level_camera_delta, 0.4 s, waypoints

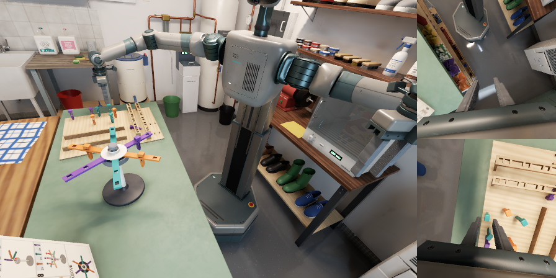R -604 607 1127, 0 100 0, 45 0 -89, 35. L 445 322 340, 1 100 0, 100 -1 5, 44. Base. Camera 1595, 6 60 79, 100 -10 0

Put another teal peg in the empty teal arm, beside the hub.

R505530499500499499500 L500500500 B500500500
